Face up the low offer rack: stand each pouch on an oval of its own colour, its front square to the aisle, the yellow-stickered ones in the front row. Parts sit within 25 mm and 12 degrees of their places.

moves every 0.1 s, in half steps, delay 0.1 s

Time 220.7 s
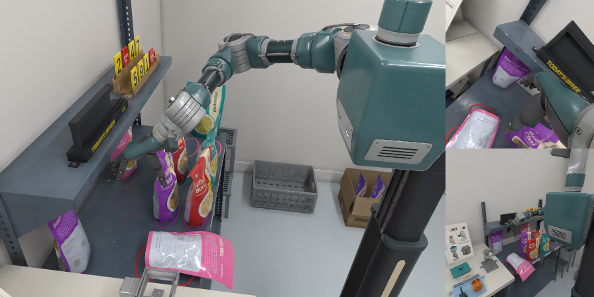C534 R459640417495600500400495499096t515488623i521604625m504606626r487607622l472604602e518581495

R548530499501498506500
R580552500500496507500
R598564501501496510500e536546522
R614578502502498513500e541556518
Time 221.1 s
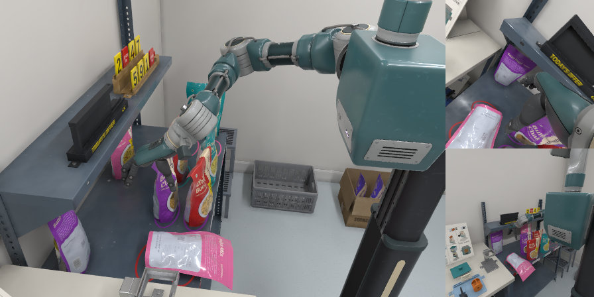C534 R467645417492600500400492498096t515488623i521604625m504606626r487607622l472604602e521585498

R619582500502496515500e547564515
R624586501501496522500e556576511
R623588503500498531500e563582504
R623590505499498539500e571588495
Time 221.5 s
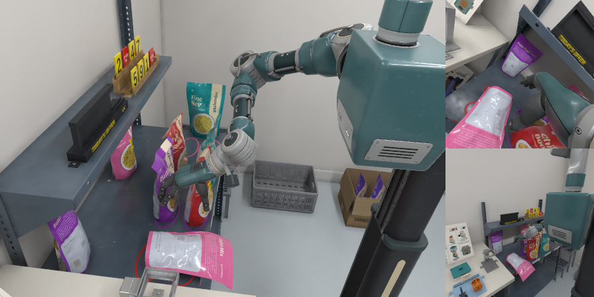C534 R490661418481598500402481495096t515488623i521604625m504606626r487607622l472604602e531598501

R621590506500498547500e574592482
R616592506500498549500e574592471
R604592503499500548500e584590462
R581594502499500544500e584582458
